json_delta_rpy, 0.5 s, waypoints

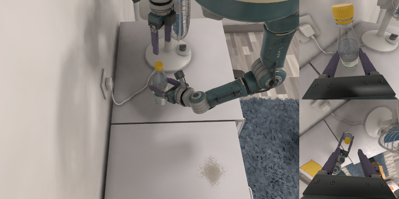R 299 89 1168, 1 0 -100, -57 -82 0, 58. L 315 87 963, 57 -70 -43, -78 -63 0, 56. Camera 303 762 1813, 5 -58 -82, -100 0 -6

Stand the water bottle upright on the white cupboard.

{"right": {"position": {"x": 0.2, "y": -0.5, "z": 0.1}}, "left": {"position": {"x": -0.1, "y": -0.1, "z": -3.0}, "rotation": {"roll": 0.1, "pitch": 0.1, "yaw": 0.0}, "grip": 1.00}}
